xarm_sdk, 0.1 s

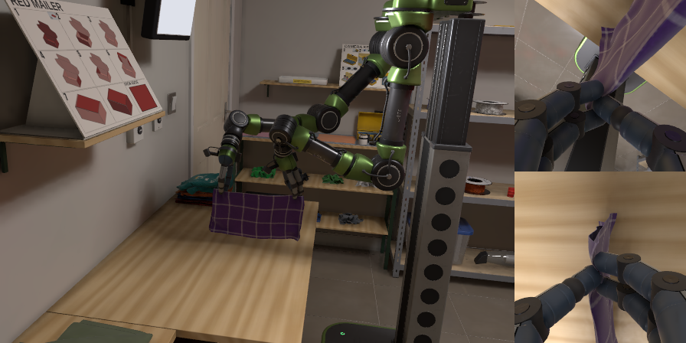R 620 200 188, 10 14 -98, 5 -99 -14, 0, tips 0 -7 145, 12 4 146, -12 3 146. L 367 196 196, -37 -1 -93, 48 -86 -18, 0, tips 0 3 144, 12 -6 147, -12 -1 145. Base. Camera 249 1693 678, 16 -95 -27, -98 -18 4
right.set_servo_cartesian([619.7, 200.2, 187.8, -172.0, -6.3, 2.1])
right.set_gripper_position(0)
right.move_thumb(0.0, -7.1, 144.7)
right.move_index(11.5, 3.7, 146.2)
right.move_middle(-11.5, 2.7, 146.4)
left.set_servo_cartesian([367.1, 195.9, 196.2, -169.0, 18.6, 32.7])
left.set_gripper_position(0)
left.move_thumb(0.0, 2.7, 144.1)
left.move_index(11.5, -5.9, 146.7)
left.move_middle(-11.5, -0.6, 144.9)
base.move(0.0, 0.0, 0.0)

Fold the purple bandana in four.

right.set_servo_cartesian([615.8, 223.2, 185.9, -169.3, -7.8, 1.8])
right.move_thumb(0.0, 14.3, 132.9)
right.move_index(11.5, -12.1, 137.9)
right.move_middle(-11.5, -13.2, 138.0)
left.set_servo_cartesian([362.6, 220.3, 188.5, -168.9, 17.5, 33.7])
left.move_thumb(0.0, -16.7, 132.6)
left.move_index(11.5, 12.6, 137.3)
left.move_middle(-11.5, 12.5, 137.4)
base.move(0.0, -0.1, 0.0)
